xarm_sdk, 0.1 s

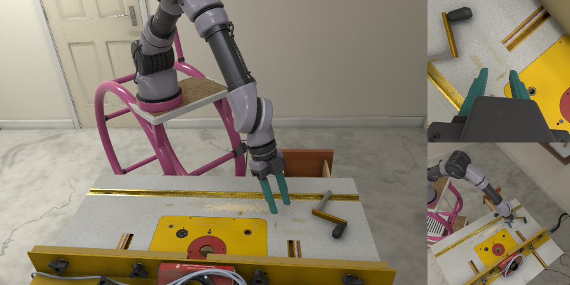R 911 -159 965, 34 4 -94, -2 -100 -5, 34. Camera 1370 -670 1587, -69 49 -53, 61 79 -8
arm.set_servo_cartesian([910.7, -159.4, 965.4, -176.7, -19.9, -2.4])
arm.set_gripper_position(365)

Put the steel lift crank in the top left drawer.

arm.set_servo_cartesian([926.6, -110.9, 968.9, -177.7, -25.1, 5.9])
